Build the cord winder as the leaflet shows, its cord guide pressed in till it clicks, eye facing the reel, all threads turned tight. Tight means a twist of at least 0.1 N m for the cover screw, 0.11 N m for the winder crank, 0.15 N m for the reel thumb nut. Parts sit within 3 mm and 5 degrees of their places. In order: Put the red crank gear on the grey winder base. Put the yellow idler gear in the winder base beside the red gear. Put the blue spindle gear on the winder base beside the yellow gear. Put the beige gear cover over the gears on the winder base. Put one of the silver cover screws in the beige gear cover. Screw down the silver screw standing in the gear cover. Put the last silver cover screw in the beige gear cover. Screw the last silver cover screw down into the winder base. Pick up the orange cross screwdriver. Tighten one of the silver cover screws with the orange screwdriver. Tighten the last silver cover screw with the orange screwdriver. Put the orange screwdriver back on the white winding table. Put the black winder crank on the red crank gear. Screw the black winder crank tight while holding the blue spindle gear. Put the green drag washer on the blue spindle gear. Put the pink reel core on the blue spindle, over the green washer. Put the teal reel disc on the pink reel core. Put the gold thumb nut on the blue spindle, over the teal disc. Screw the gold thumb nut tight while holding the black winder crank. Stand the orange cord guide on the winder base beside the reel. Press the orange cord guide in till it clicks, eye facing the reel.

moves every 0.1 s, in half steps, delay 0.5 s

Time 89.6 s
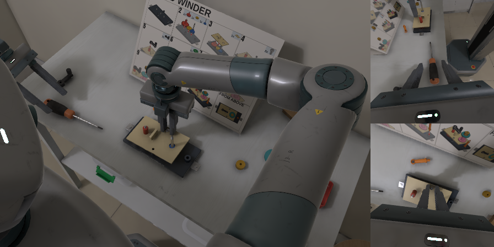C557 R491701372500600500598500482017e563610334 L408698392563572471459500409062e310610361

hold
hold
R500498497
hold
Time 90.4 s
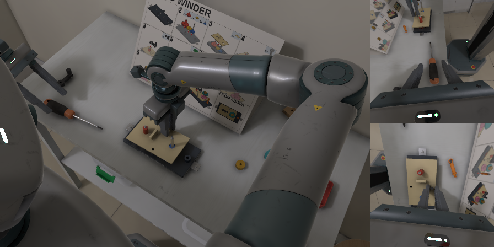C557 R490702372500600500562500579017e562608334 L408698392563572471459500409062e310610361

hold
R502498499502524499500
R502498499502568499500
R502498499502610499500
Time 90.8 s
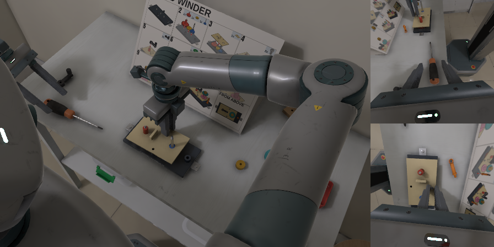C557 R490702372500600500562500579009e562608334 L408698392563572471459500409062e310610361

R502498499500636500500
R503498500500646500500e498506501
R503498500502650499500
R503498500502652499500
R503498500502652499500
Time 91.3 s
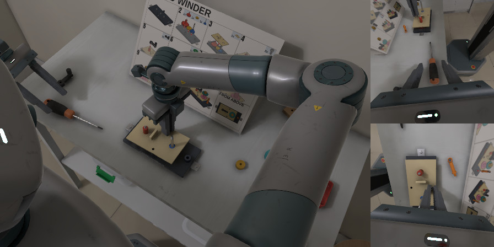C557 R490702372500600500575500566009e562609334 L408698392563572471459500409062e310610361

R504498499502654499500
R504498499502654499500
R504498499502654499500
R504498499502652499500e503510498
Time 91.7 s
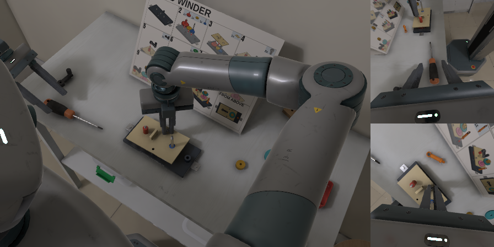C557 R490702372500600500599500484009e563610334 L408698392563572471459500409062e310610361

R504496499502652499500
R506496498502654499500
R506496498502654499500
R506496498500654500500
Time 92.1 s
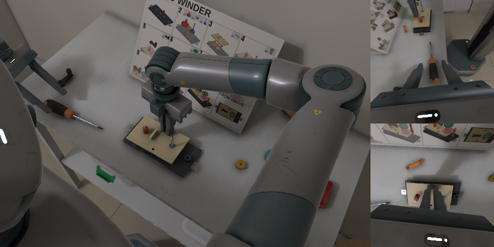C557 R490702372500600500556500417009e563612334 L408698392563572471459500409062e310610361

R506496498500652500500e502510499
R505496497499652498500 Le502500503
R505496497499654498500
R505496497499654498500
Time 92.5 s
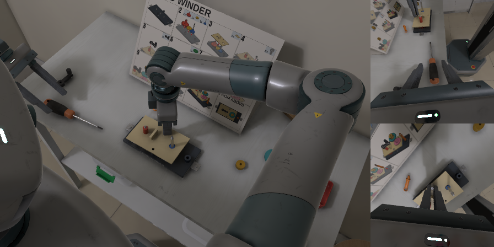C557 R490702372500600500477500403009e564614333 L408698392563572471459500409062e310610361

R505496497499654498500
R505496497499652498500
R504496495499652498500
R504496495499652498500
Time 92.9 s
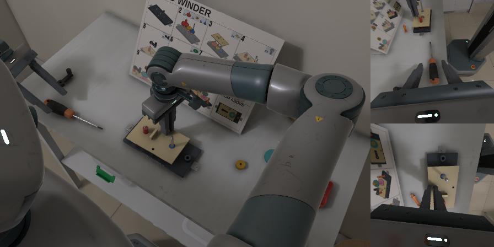C557 R490702372499600500419499442009e564616333 L408698392563572471459500409062e310610360

R502496496499654498500
R502496496499654498500
R502496496500654500500
R502496496500652500500
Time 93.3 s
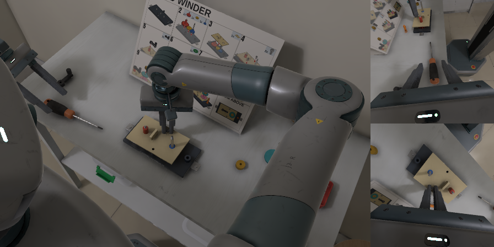C557 R490702372499600500402499520009e565619332 L408698392563572471459500409062e310610361

R502496496500628500500
R500496497500584500500
hold
R502496499
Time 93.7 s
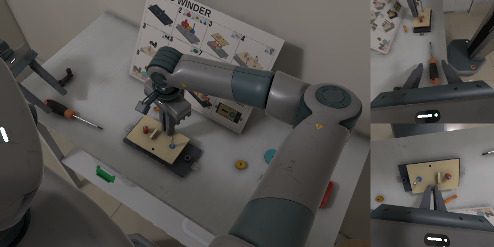C557 R490702372500600500449500586009e565623332 L408698392563572471459500409062e310610361

hold
hold
hold
R502496499502500499510
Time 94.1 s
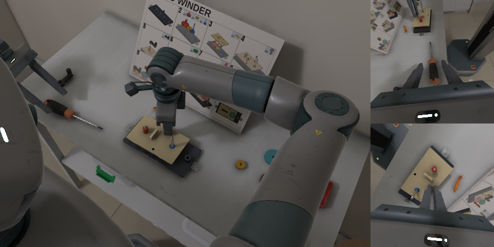C557 R490702372500600500512500599009e565626331 L408698392563572471459500409062e310610361

R502496499502500499508
hold
hold
hold
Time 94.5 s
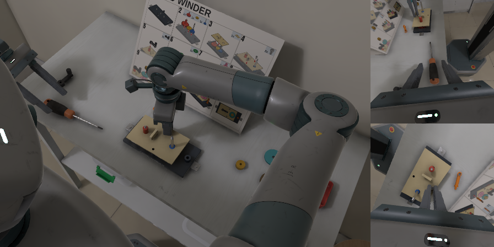C557 R490702372500600500514500599009e565626331 L408698392563572471459500409062e310610361

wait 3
R499498496500474500500
R499498496500432500500
R500498497500390500500e497474507
R500498497500364500500
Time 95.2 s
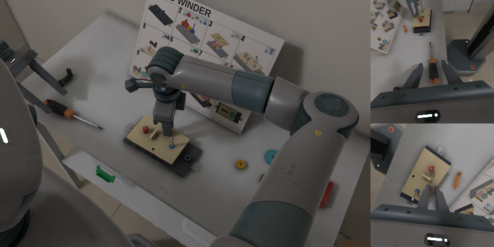C557 R491702372500600501514499599017e565626331 L408698392563572471459500409062e310610361

R502498499500354500500
R500498497500350500500
R500498497500348500500
R500498497500348500500
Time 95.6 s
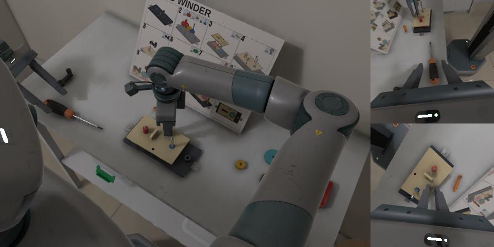C557 R491702372500600500487500599017e565625331 L408698392563572471459500409062e310610361

R500498497500348500500
R499498498500348500500
R500498497500348500500e496476505
R500498497500348500500
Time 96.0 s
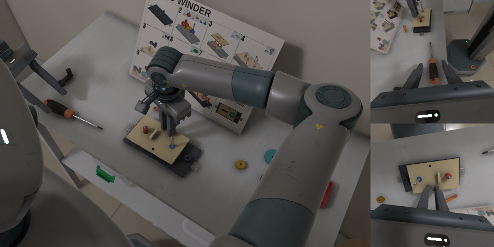C557 R491702372500600500414500551017e565620332 L408698392563572471459500409062e310610361

R500498497500348500500
R500498497500348500500
R500498497500348500500
R500498497500348500500
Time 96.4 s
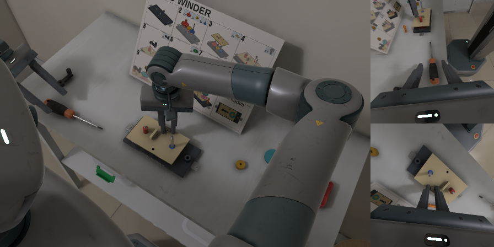C557 R491702372500600500402500482017e564618333 L408698392563572471459500409062e310610361

R500498497500348500500
R500498497500348500500
R500498497500348500500
R500498497500348500500e492484506
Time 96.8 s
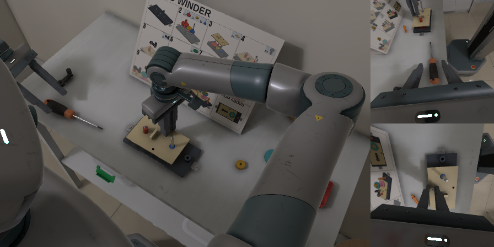C557 R491702372500600500447500415017e564615333 L408698392563572471459500409062e310610361

R500498497500348500500
R502498499500348500500
R502498499500348500500
R502498499500348500500
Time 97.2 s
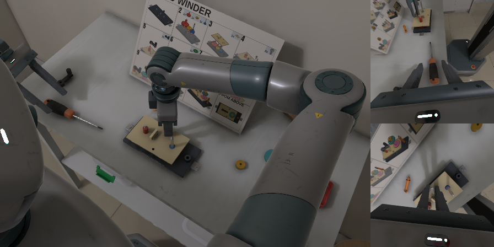C557 R491702372500600500536500407017e563613334 L408698392563572471459500409062e310610361

R500498497500348500500
R500498497500348500500
R500498497500348500500
R500498497500348500500e493488505
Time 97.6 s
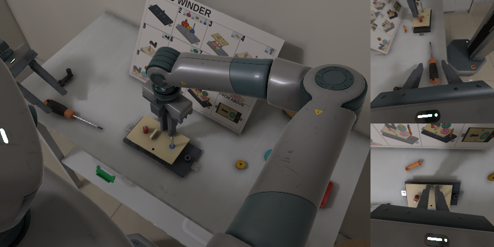C557 R491702372500600500593500462017e563611334 L408698392563572471459500409062e310610361

R500498497500372500500
R500498497502416499500
R499498498
hold
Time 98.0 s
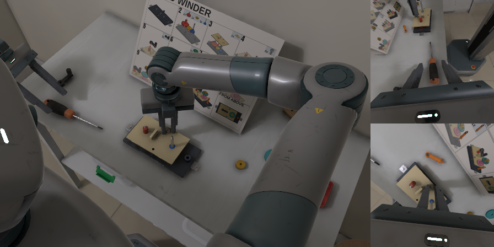C557 R491702372500600500594500533017e563610334 L408698392563572471459500409062e310610361

hold
R500498497500498500500
hold
hold
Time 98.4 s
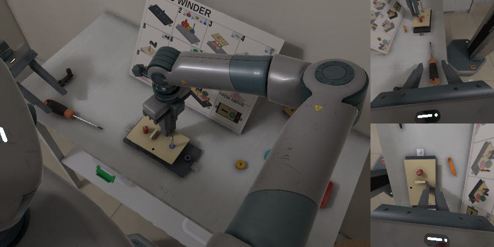C557 R491702372500600500563500578017e563608334 L408698392563572471459500409062e310610361

hold
R500500497
R502502499500500500483
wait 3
R502500499500508500500
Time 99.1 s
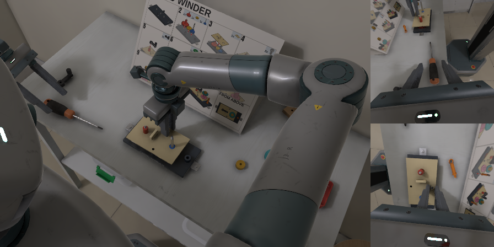C557 R491702372500600500561500579017e562608334 L408698392563572471459500409062e310610361

R502500499500546500500
R502500499500590500500
R502500499500626500500
R503500500502644499500
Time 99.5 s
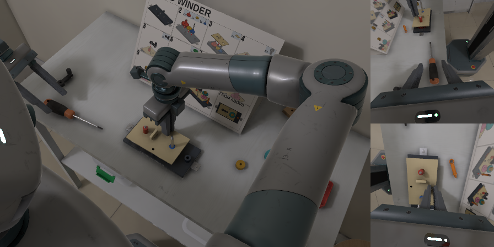C557 R490702372500600500561500579009e562608334 L408698392563572471459500409062e310610361

R503500500502650499500e498510501
R503500500502652499500
R504500499502654499500
R504500499502654499500
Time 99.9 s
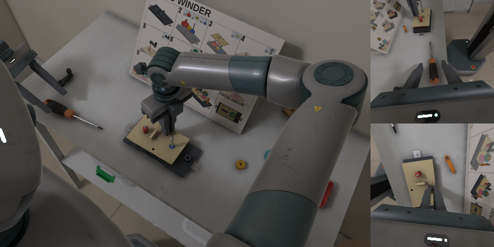C557 R490702372500600500585500553009e563609334 L408698392563572471459500409062e310610361

R504500499500654500500e502506499
R506500501500654500500
R506500501500654500500
R507500500502654499500
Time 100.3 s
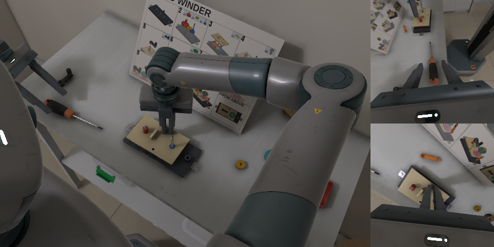C557 R490702372500600500597500475009e563611334 L408698392563572471459500409062e310610361

R506500498500654497500
R506498498500654497500
R506498498500654497500
R506498498500656500500
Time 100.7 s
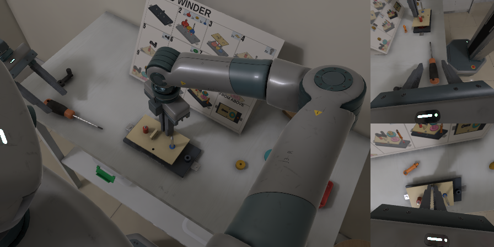C557 R490702372499600500547500412009e563612334 L408698392563572471459500409062e310610361

R503498498500654500500
R502498499502654499500
R501498502502654499500e496516501
R501498502502654499500
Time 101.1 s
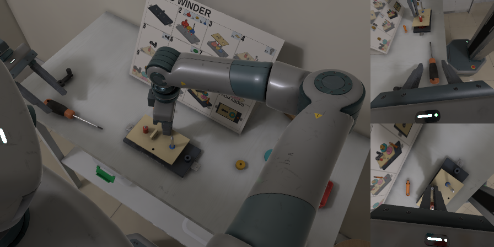C557 R490702372500600500468500405009e564614333 L408698392563572471459500409062e310610361

R504498502502654499500
R504498499502654499500e499518498
R504500499502652499500
R503498498502654499500
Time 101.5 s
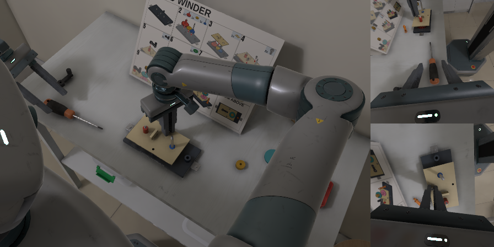C557 R490702372500600500405500469009e564618333 L408698392563572471459500409062e310610361

R503500498500654500500e499520498
R503500498500654500500
R503500498500652500500
R502498496500646500500
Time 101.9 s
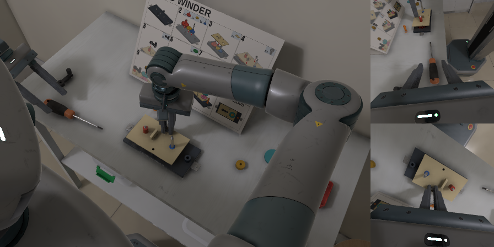C557 R490702372500600500413500549010e564620332 L408698392563572471459500409062e310610361

R500498497500608500500
hold
hold
R499498498500510500500
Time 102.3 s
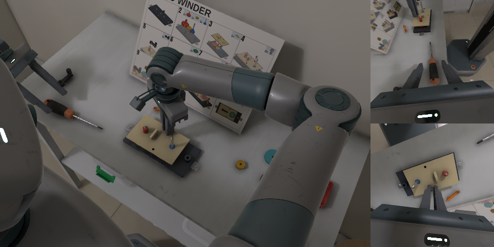C557 R491702372500600500467500594009e565624332 L408698392563572471459500409062e310610361

hold
hold
hold
R499498498501500502510
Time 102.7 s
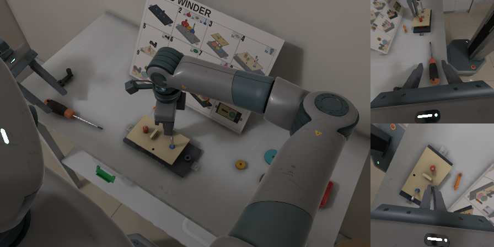C557 R491702372500600500512500599009e565626331 L408698392563572471459500409062e310610361

R499498498501500502508
hold
R500500497500500500500
R500500497500492500500
R500498497500456500500
